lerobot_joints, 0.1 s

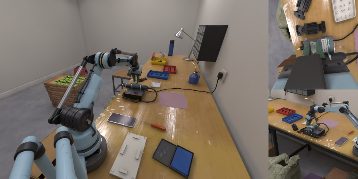R joints -43 53 105 1 70 -3, 448 420 92, 24 25 -94, 72 -70 0, 21. Camera 40 -359 493, 39 78 -49, 90 -45 0
{"j1.pos": -42.8, "j2.pos": 53.3, "j3.pos": 105.4, "j4.pos": 1.2, "j5.pos": 70.1, "j6.pos": -3.2, "grip.pos": 23}

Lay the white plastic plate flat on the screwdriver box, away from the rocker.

{"j1.pos": -42.8, "j2.pos": 53.4, "j3.pos": 105.4, "j4.pos": 1.1, "j5.pos": 70.2, "j6.pos": -3.1, "grip.pos": 20}
